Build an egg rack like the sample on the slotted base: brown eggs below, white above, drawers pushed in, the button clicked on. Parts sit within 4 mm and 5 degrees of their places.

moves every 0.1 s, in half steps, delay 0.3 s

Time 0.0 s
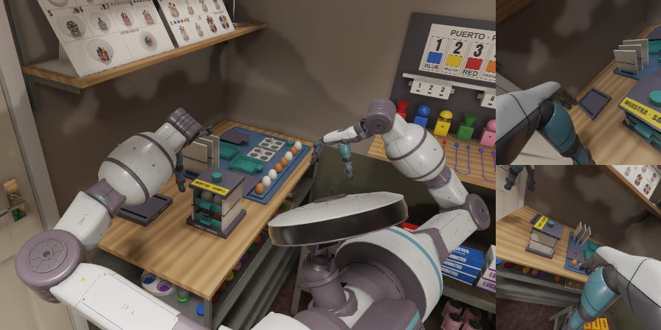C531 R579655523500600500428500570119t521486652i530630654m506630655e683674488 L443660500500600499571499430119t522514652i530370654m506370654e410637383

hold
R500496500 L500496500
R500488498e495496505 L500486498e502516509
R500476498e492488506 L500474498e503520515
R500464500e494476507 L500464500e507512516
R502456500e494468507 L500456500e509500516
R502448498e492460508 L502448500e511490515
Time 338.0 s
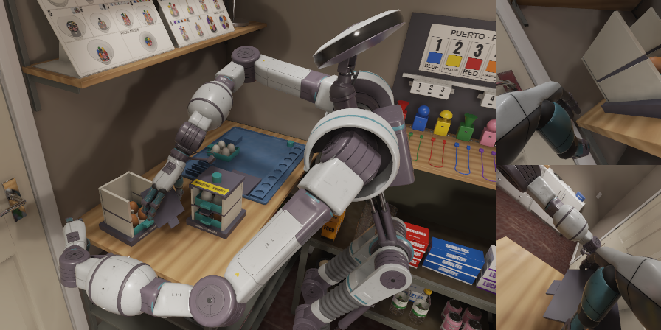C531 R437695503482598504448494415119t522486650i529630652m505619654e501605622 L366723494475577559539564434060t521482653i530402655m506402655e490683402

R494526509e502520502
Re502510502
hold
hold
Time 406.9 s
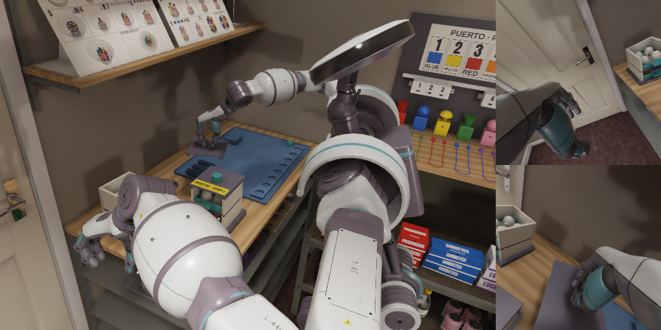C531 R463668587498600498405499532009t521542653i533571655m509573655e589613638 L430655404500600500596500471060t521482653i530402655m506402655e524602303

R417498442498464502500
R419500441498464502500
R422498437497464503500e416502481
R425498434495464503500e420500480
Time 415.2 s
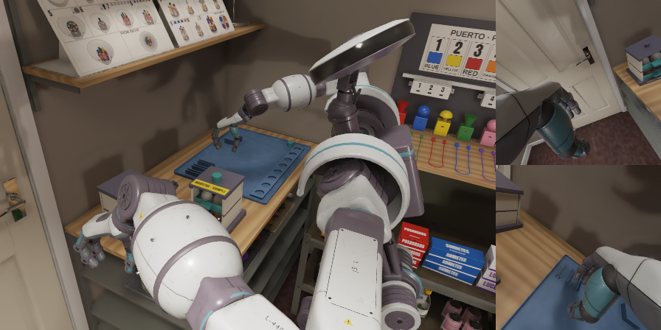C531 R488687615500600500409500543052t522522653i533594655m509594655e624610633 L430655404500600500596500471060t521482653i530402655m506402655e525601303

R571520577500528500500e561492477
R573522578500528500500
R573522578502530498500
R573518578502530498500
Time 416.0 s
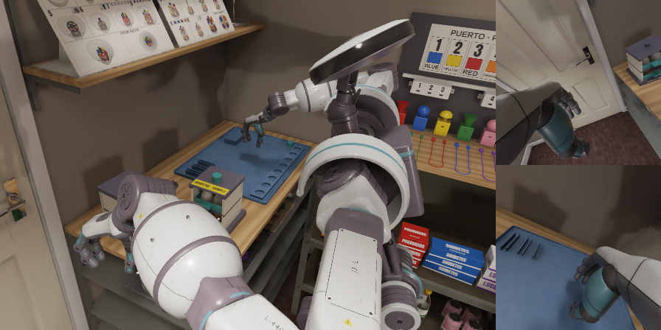C531 R520696650500600501437499577052t521522653i533594655m509594655e647605624 L430655404500600500596500471060t521482653i530402655m506402655e525601303

R573520578502530500500e524496485
R573520576500530498500e519498488
R573518578500528498500e517498489
R573520578502528500500e517498489
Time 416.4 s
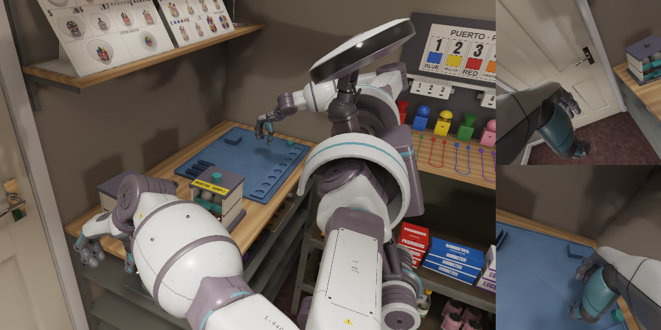C531 R534700665500600501452499588052t522522653i533594655m509594655e654604620 L430655404500600500596500471060t521482653i530402655m506402655e524601303

R571522577502528500500e510500494
R571522577502530500500e505500497
R571520577500528500500e502502498
R567522568500526498500
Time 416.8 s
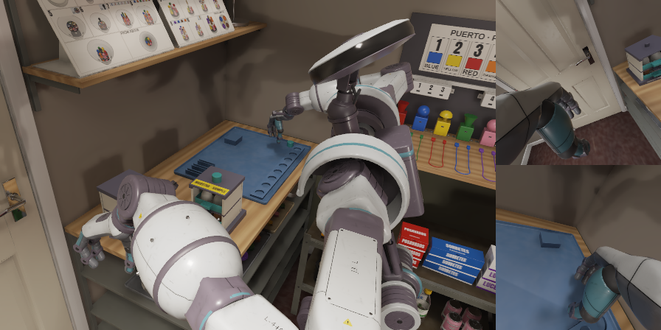C531 R549704681500600501471499596052t521522653i533594655m509594655e657604618 L430655404500600500596500471060t521482653i530402655m506402655e524601303

R556518560502522498500
R538518541502516500500
R523516526502510500500
R510510510
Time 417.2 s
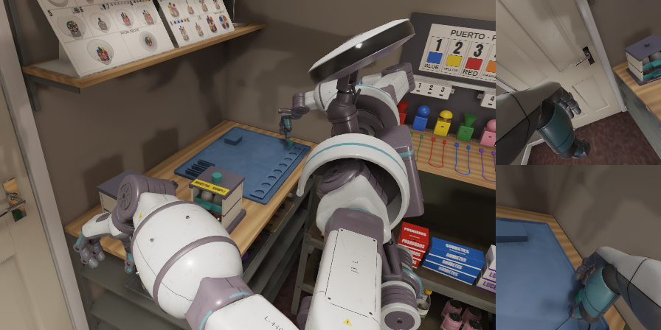C531 R563709696500600500490500600052t521522653i533594655m509594655e657604618 L430655404500600500596500471060t521482653i530402655m506402655e525601303

hold
R500500500
R500500500
hold
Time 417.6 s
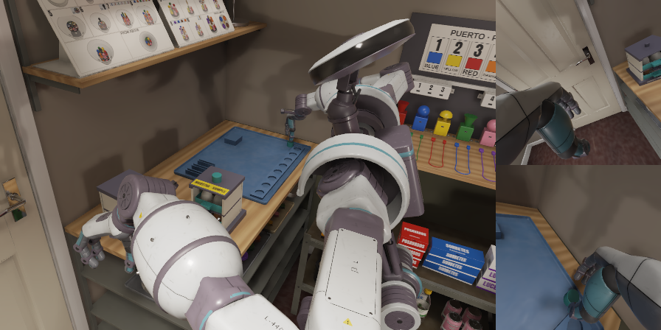C531 R567711701500600501496499600052t521522653i533594655m509594655e656604619 L430655404500600500596500471060t521482653i530402655m506402655e524601303

hold
hold
R500500502
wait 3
R504514499
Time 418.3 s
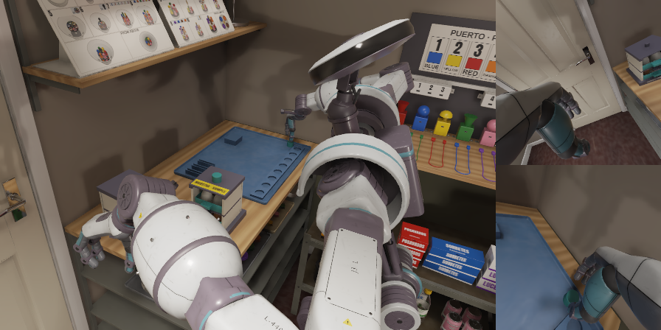C531 R567711701500600501496499600052t521522653i533594655m509594655e656604619 L430655404500600500596500471060t521482653i530402655m506402655e524601303

R509530498498500502500
R509538498
R504538499e490508506
R502532500e493510505
R502524500
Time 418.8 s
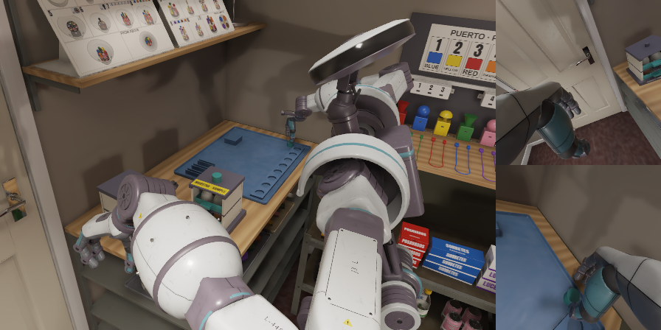C531 R568715701499600500496500600052t521522653i533594655m509594655e655604620 L430655404500600500596500471060t521482653i530402655m506402655e524601303

R502514498
R502514498t500503500i500498500m500500501
Rt500506500i500495500m500497501
Ri500495500
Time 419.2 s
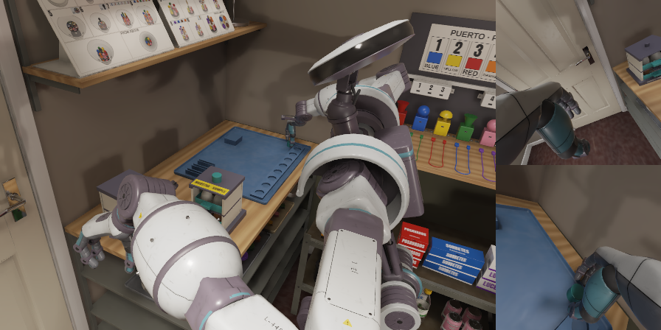C531 R569720701499600501496499600051t521522653i533594655m509593653e653606621 L430655403500600500596500471060t521482653i530402655m506402655e524602303

Rt500504500i500494500
Rt500503500i500494500m500497501
Rt500503500i500494500
Rt500503500i500494500
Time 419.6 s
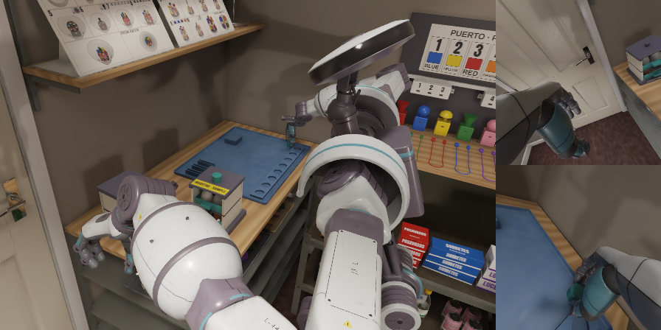C531 R569720701499600502496498600043t522527653i533589655m509592653e653606621 L430655403500600500596500471060t521482653i530402655m506402655e524602303

Rt500503500i500494500
Rt500503500i500494500
Rt500499500i500500499
Rt500501500i500497499m500501501
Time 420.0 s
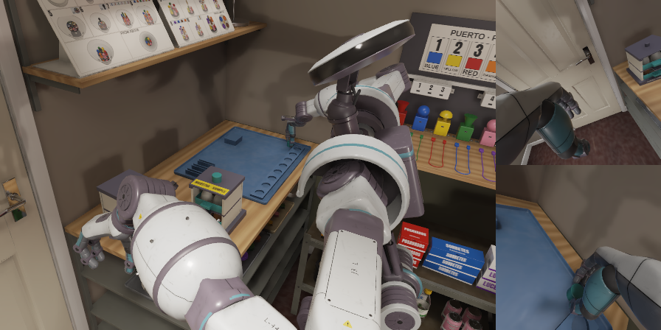C531 R569720701499600502496498600037t522530653i533582655m509592653e653606621 L430655403500600500596500471060t521482653i530402655m506402655e524602303

Rt501510498i499493498m500497500
Rt502520495i499489497m499493499
Rt502526492i498486496m499489498
hold
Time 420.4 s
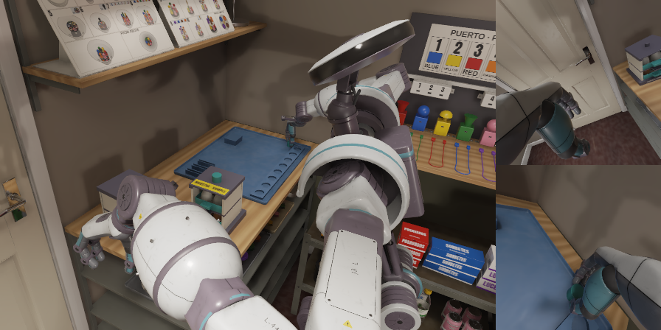C531 R569720701499600502496498600036t521530653i534580655m509593653e653606621 L430655403500600500596500471060t521482653i530402655m506402655e524602303

Rt505522494i497483495m500495500
Ri497482495m500496500
hold
hold
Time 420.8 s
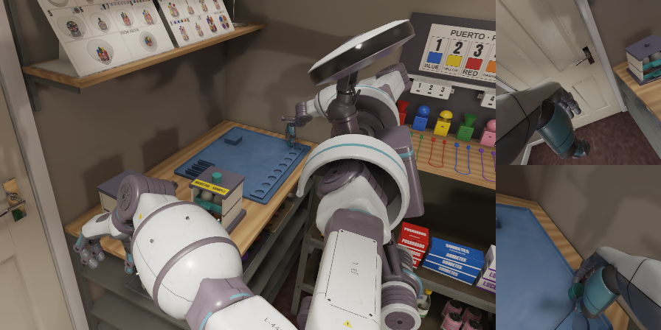C531 R569721701499600501496499600026t519536652i534581655m509585652e653606621 L430655403500600500596500471060t521482653i530402655m506402655e524602303

R498484498
R494458492498498500500
R473446473500492500500t506519495i497483495m500497499
R451452446500486500500t506514497i497486496m500500499e514496491
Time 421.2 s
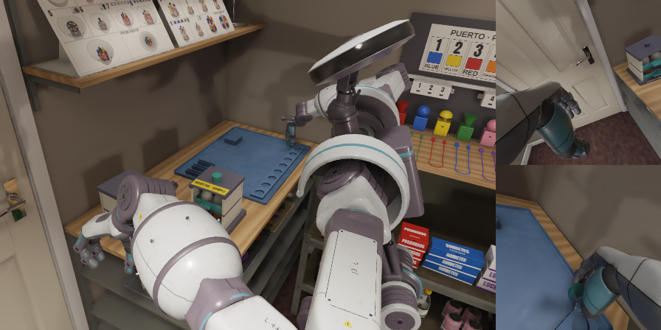C531 R569720701499600501496499600026t519536652i534580655m509584652e654606620 L430655403500600500596500471060t521482653i530402655m506402655e524602303

R432464427498482500500t506515496i497485495m500499499e505502497
R427472424498482500500t506518495i497483495m500498499e498502502
R425480422500482500500t505521494i497482494m500497499e490502506
R425480424500482500500t505522494m500496499e486502509
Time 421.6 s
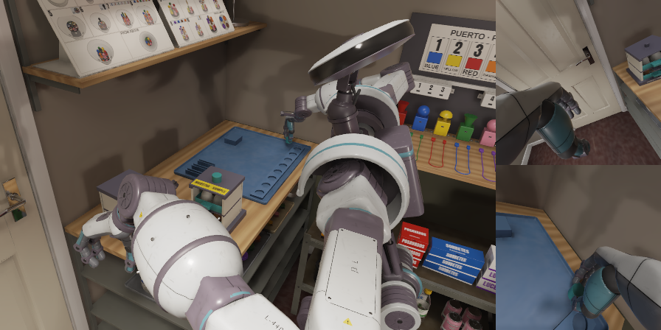C531 R562710693499600501489499599027t521535652i534581655m509584652e657604618 L430654404500600500596500471060t521482653i530402655m506402655e524601303

R427478422498480500500t505519495i497483495m500498500e483502511
R428478420498480500500t505515496i498485495m500499500e481504512
R425478422500480500500e476506515
R425480422500482500500t504514497i498485496m500500499e469510518
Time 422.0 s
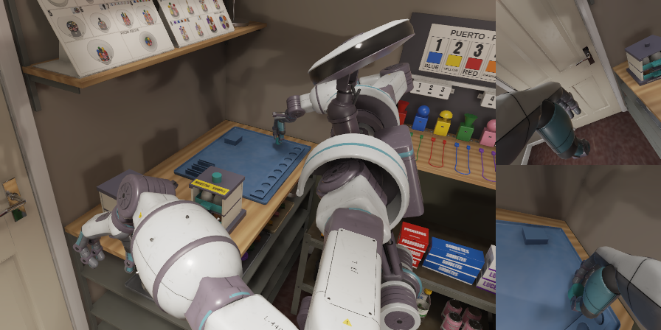C531 R546706677499600501477499597027t521535652i534581655m509584652e655605620 L430655404500600500596500471060t521482653i530402655m506402655e524602303

R427480422498482500500
R427478422498480500500t504516496m500499500
R425476424500480500500t504519495i497484495m500498500
R427480424500482500500t504515496i497485495m500499500
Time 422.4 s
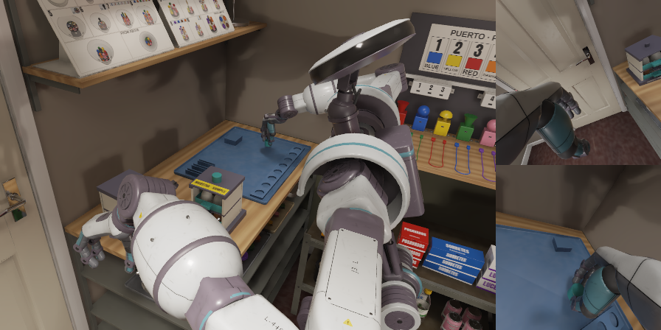C531 R531701661499600501463499593027t522535653i535581655m509584652e649606623 L430655404500600500596500471060t521482653i530402655m506402655e524602303

R425478422498482500500
R425478422498482500500t504516496
R425478424500482500500t504515496
R425478422500480500500
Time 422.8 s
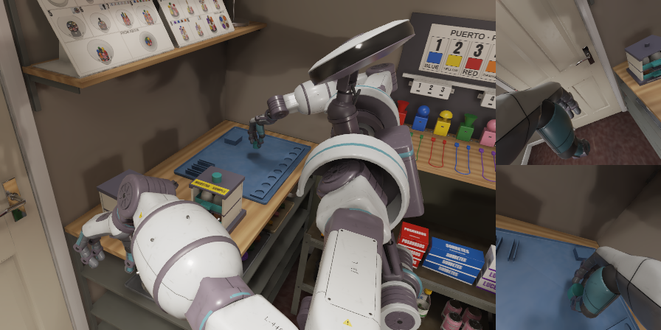C531 R516696645499600501451499587027t522535653i534581655m509584652e639608628 L430655404500600500596500471060t521482653i530402655m506402655e524602303

R425478422500480500500
R425478422500482500500
R427478424500482500500
R425478424498482500500
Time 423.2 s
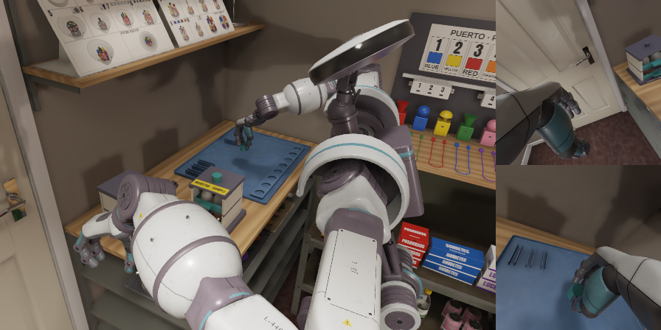C531 R501692628500600501439499580027t522535653i534580655m509584652e625610633 L430655404500600500596500471060t521482653i530402655m506402655e524602303

R425478422498480500500e413506515
R427478422500480500500
R425476422500480500500
R428480420498482500500
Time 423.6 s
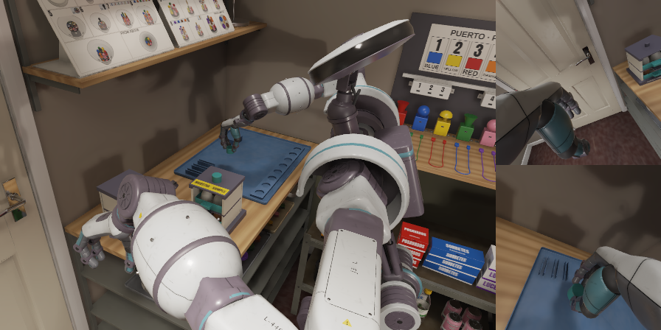C531 R483687610500600501428500570027t522535653i534580655m509584652e608613637 L430655404500600500596500471060t521482653i530402655m506402655e524602303

R427478422500482500500
R427478422500480500500e404500497
R428480420500480500500e403498492
R428478420500480502500e406496489
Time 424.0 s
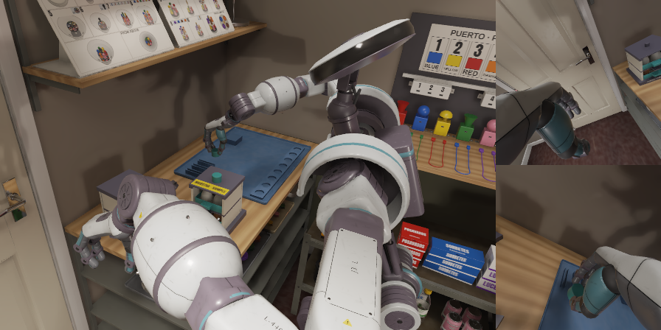C531 R470682596500600501420500561027t522535653i534580655m509584652e588615638 L430655404500600500596500471060t521482653i530402655m506402655e524602303

R427478422498480502500
R429478423498482500500
R427474422500482502500t505516496
R428478420500480502500t504515497e410494473
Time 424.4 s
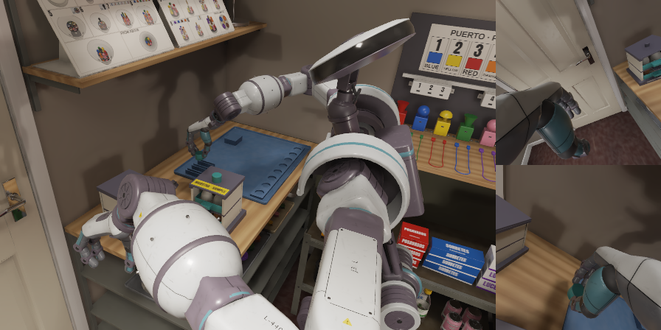C531 R455678579500600501412499548027t522535653i534580655m509584652e568614636 L430655404500600500596500471060t521482653i530402655m506402655e524602303

R428478420500480502500e407490467
R427478422500480502500t504516496e413490466
R428478420498480502500t504515496
R427476422498482502500t504518495i497484495m500499499
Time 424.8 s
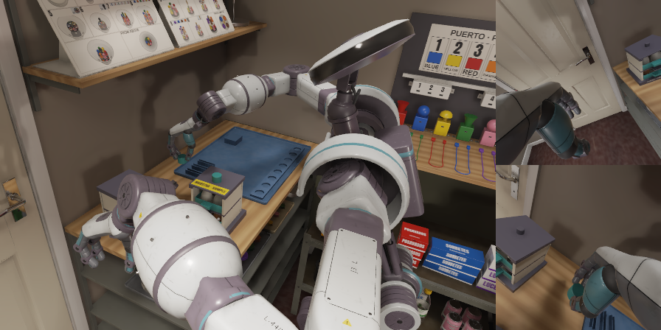C531 R440673563500600500407500536027t522534653i534580655m509584652e549613630 L430654404500600500596500471060t521482653i530402655m506402655e524601303

R427478422500482502500t504520494i497483495m500497499e416492454
R429480423500480502500t505522493i497482494m500496499e419490451
R428480420500480502500e423492450
R430484421498480502500i497481494e428496449
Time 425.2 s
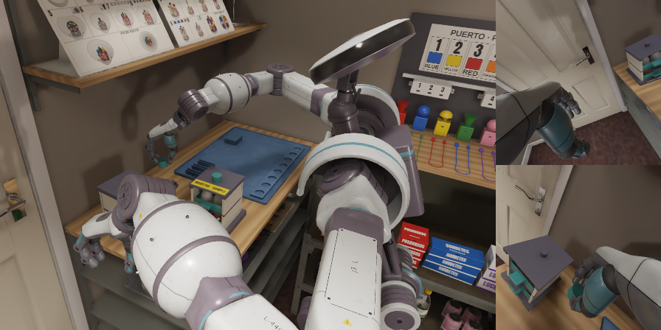C531 R425669546500600500403500523027t522535653i534580655m509583652e531612621 L430655404500600500596500471060t521482653i530402655m506402655e524601303

R434490428500482502500e432498448
R446500441500486502500e445502455
R465514463500492502500
R487524487t502521494i498484495m500495498
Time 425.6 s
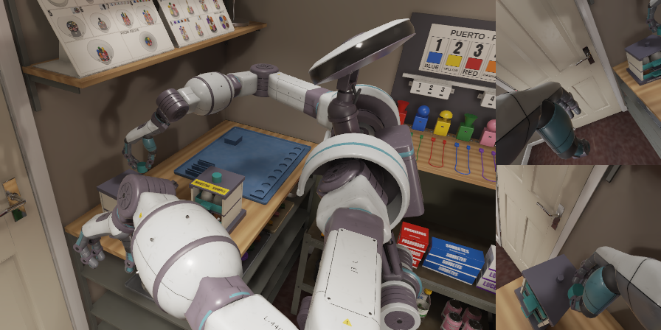C531 R410665529500600499400500508026t524536653i534579655m508584652e515610610 L430655404500600500596500471060t521482653i530402655m506402655e524602303

R498520502
Rt501514496i498487496m500498499
Rt501513497m500499499
hold
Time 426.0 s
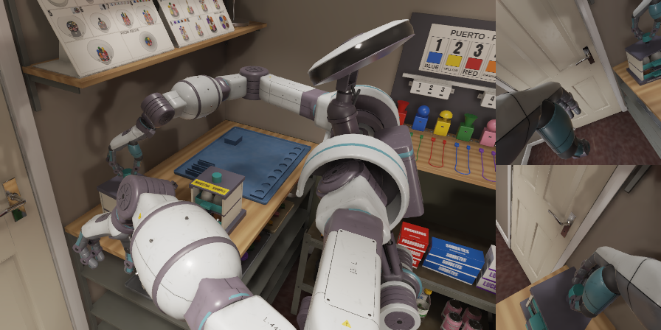C531 R403668523500600500400500503025t524536653i534579655m508584652e510612606 L430655403500600500596500471060t521482653i530402655m506402655e524602303

hold
hold
R500508498
R500516498
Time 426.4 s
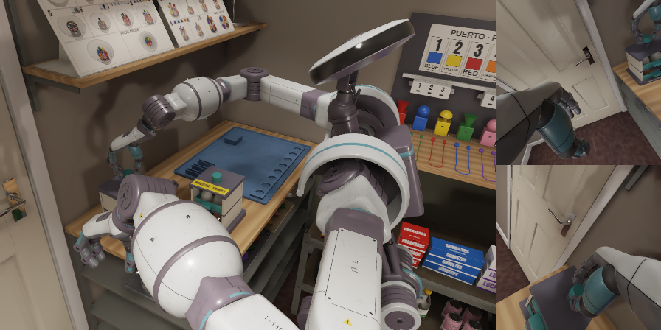C531 R403668523499600499400499503026t522535653i534578655m508585652e511613607 L430655404500600500596500471060t521482653i530402655m506402655e524602303

R500518498
R500512498
R500516500t503516495m501497499
R500520500t503519495i497486496m500495499
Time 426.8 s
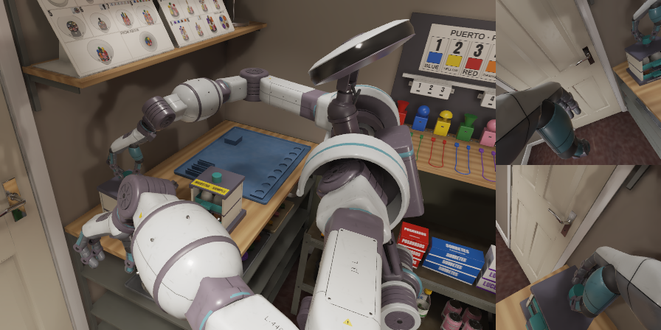C531 R403670523499600499400499503026t522535653i534578655m508585651e510614606 L430655404500600500596500471060t521482653i530402655m506402655e524601303

R498524502t504521494i497485495m500494499
R498528502
R498532502t502522493i498487496m500496500
R498536502
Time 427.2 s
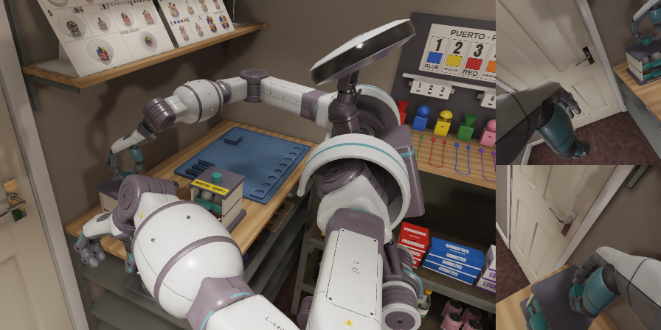C531 R403671523499600499400499503025t521536652i534578655m508585651e510615606 L430654404500600500596500471060t521482653i530402655m506402655e524601303

R498540502
R498536500
R498522502
R499522504
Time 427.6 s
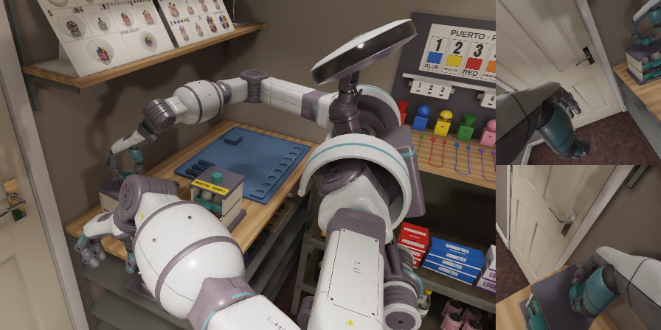C531 R403673523499600499400499503025t520537652i534577654m508587653e510616606 L431655403500600500596500471060t521482653i530402655m506402655e524602303

hold
hold
hold
R497518505
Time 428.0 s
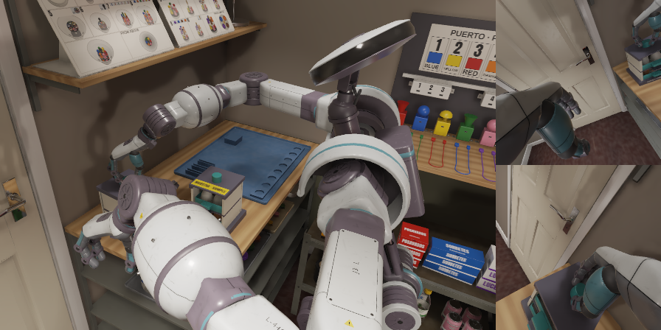C531 R403676522499600499400499503024t520536652i534576654m508585652e510617606 L431654403500600500596500471060t521482653i530402655m506402655e525602303

R497520505
Re498500498
hold
R497516505
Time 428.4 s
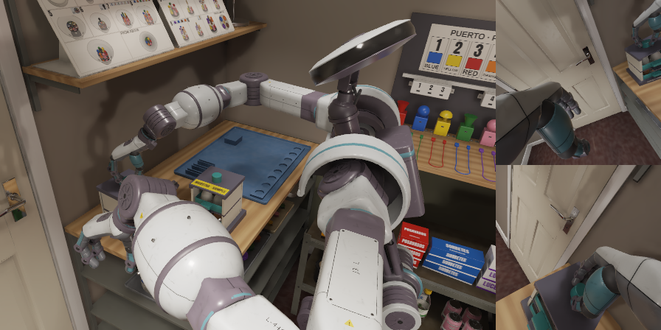C531 R403676522498600499400498503024t521536652i534576654m508585652e510618606 L431654403500600500596500471060t521482653i530402655m506402655e524602303

hold
hold
R497512503
R497510503
R497510503
